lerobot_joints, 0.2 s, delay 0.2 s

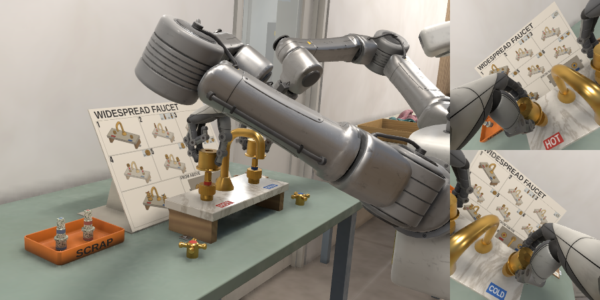R joints 116 62 -89 111 -95 74 -104, 558 -97 176, 0 0 -100, 100 1 0, 39, tips 14 22 134, 26 77 136, 7 77 136, -11 46 60. L joints 110 63 -81 112 -97 79 -105, 557 107 176, 0 0 -100, -100 0 0, 39, tips 14 -22 134, 26 -77 135, 7 -78 135, -11 -47 60. Torso joints 555. Base. Camera -112 996 428, 56 -80 -21, -81 -58 5
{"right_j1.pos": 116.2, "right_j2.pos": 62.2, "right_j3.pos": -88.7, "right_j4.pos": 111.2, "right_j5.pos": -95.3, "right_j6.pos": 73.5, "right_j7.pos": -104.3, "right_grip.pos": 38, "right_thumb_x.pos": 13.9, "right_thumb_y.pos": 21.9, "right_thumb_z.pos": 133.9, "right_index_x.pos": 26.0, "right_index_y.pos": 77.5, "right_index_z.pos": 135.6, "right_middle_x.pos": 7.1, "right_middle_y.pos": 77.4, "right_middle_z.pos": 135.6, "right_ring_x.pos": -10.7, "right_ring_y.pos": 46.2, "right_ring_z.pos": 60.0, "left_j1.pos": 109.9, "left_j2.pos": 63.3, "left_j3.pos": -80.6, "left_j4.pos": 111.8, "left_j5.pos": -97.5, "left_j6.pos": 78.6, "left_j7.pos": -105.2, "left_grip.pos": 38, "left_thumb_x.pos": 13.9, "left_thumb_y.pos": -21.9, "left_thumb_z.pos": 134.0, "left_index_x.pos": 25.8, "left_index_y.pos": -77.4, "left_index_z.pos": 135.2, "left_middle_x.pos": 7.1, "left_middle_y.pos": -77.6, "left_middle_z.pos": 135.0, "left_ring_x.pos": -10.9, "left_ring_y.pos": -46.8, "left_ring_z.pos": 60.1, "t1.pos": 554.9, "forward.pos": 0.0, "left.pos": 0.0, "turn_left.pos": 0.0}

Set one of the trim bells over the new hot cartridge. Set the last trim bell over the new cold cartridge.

{"right_j1.pos": 114.4, "right_j2.pos": 61.7, "right_j3.pos": -89.5, "right_j4.pos": 112.9, "right_j5.pos": -98.0, "right_j6.pos": 72.4, "right_j7.pos": -101.9, "right_grip.pos": 24, "right_thumb_x.pos": 14.8, "right_thumb_y.pos": 39.8, "right_thumb_z.pos": 130.1, "right_index_x.pos": 24.7, "right_index_y.pos": 68.5, "right_index_z.pos": 133.6, "right_middle_x.pos": 6.7, "right_middle_y.pos": 68.4, "right_middle_z.pos": 133.2, "right_ring_x.pos": -10.7, "right_ring_y.pos": 46.2, "right_ring_z.pos": 59.9, "left_j1.pos": 108.9, "left_j2.pos": 62.7, "left_j3.pos": -82.4, "left_j4.pos": 113.5, "left_j5.pos": -99.8, "left_j6.pos": 76.9, "left_j7.pos": -102.7, "left_grip.pos": 24, "left_thumb_x.pos": 14.9, "left_thumb_y.pos": -39.2, "left_thumb_z.pos": 130.0, "left_index_x.pos": 24.8, "left_index_y.pos": -67.7, "left_index_z.pos": 133.3, "left_middle_x.pos": 6.7, "left_middle_y.pos": -68.7, "left_middle_z.pos": 132.2, "left_ring_x.pos": -11.6, "left_ring_y.pos": -46.2, "left_ring_z.pos": 59.9, "t1.pos": 555.5, "forward.pos": -0.1, "left.pos": -0.1, "turn_left.pos": 0.0}
